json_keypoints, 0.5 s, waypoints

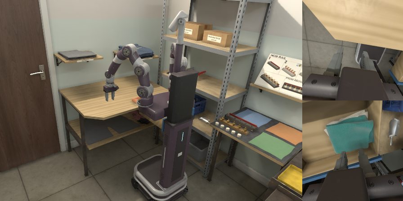R 221 -310 863, -13 -19 -97, 1 -98 19, 29. L 353 331 950, 4 0 -100, 0 -100 0, 45. Base. Camera -1127 1117 1744, 69 -58 -43, -62 -78 6
{"right": {"points": [236.6, -287.8, 979.7, 220.6, -286.4, 858.3, 220.9, -334.5, 867.6]}, "left": {"points": [348.0, 330.8, 1069.7, 353.0, 298.3, 949.8, 353.2, 363.0, 949.7]}, "base": [0.0, 0.0, 0.000]}

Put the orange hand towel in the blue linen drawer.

{"right": {"points": [314.2, -194.1, 1011.6, 306.2, -184.4, 888.4, 306.4, -244.6, 898.8]}, "left": {"points": [348.0, 331.1, 1069.7, 352.9, 298.5, 949.8, 353.1, 363.3, 949.7]}, "base": [0.1, 0.1, 0.000]}
